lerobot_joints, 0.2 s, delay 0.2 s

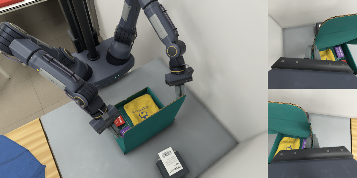R joints -2 21 14 99 -42 30 23, 581 -134 284, 62 17 -77, 26 -96 0, 3. L joints -42 23 -50 99 24 27 -39, 579 203 285, 62 -17 -76, -26 -97 0, 7. Torso joints 474. Base. Camera 781 -181 985, -43 27 -86, 52 85 0
{"right_j1.pos": -2.0, "right_j2.pos": 21.4, "right_j3.pos": 14.5, "right_j4.pos": 99.0, "right_j5.pos": -42.1, "right_j6.pos": 29.9, "right_j7.pos": 23.0, "right_grip.pos": 3, "left_j1.pos": -42.2, "left_j2.pos": 23.4, "left_j3.pos": -49.6, "left_j4.pos": 99.4, "left_j5.pos": 24.4, "left_j6.pos": 27.2, "left_j7.pos": -38.9, "left_grip.pos": 6, "t1.pos": 474.1, "forward.pos": 0.0, "left.pos": 0.0, "turn_left.pos": 0.0}

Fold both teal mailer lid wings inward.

{"right_j1.pos": -1.8, "right_j2.pos": 21.4, "right_j3.pos": 14.6, "right_j4.pos": 98.9, "right_j5.pos": -42.0, "right_j6.pos": 29.9, "right_j7.pos": 22.9, "right_grip.pos": 7, "left_j1.pos": -42.5, "left_j2.pos": 23.5, "left_j3.pos": -49.9, "left_j4.pos": 99.5, "left_j5.pos": 24.1, "left_j6.pos": 26.9, "left_j7.pos": -38.7, "left_grip.pos": 7, "t1.pos": 474.1, "forward.pos": 0.0, "left.pos": 0.0, "turn_left.pos": 0.0}
